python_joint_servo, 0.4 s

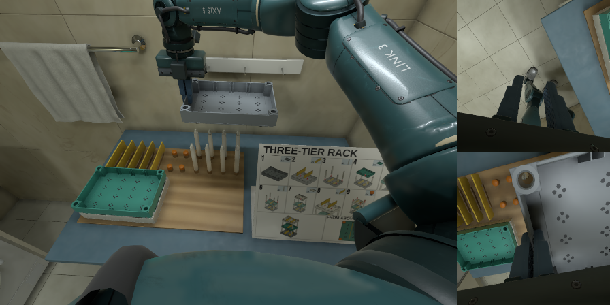R joints 106 15 -113 55 -66 84 -117, 598 -130 332, 0 1 -100, -46 -89 -1, 3. L joints 111 72 -120 109 -86 79 -124, 408 363 251, -1 -1 -100, 36 -93 1, 28. Torso joints 491. Base. Head -24 47. Camera 102 -33 638, 62 -28 -73, -41 -91 0
right.servo_j([1.852, 0.264, -1.970, 0.965, -1.154, 1.466, -2.039])
right.gripper.move(0.003)
left.servo_j([1.935, 1.260, -2.086, 1.904, -1.503, 1.380, -2.170])
left.gripper.move(0.028)
torso.move(0.491)
base.move(0.000, 0.000, 0.000)
head.move(-0.421, 0.819)

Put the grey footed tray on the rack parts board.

right.servo_j([1.831, 0.117, -1.984, 1.070, -1.146, 1.373, -1.810])
right.gripper.move(0.000)
left.servo_j([1.934, 1.260, -2.087, 1.904, -1.504, 1.379, -2.171])
head.move(-0.420, 0.818)
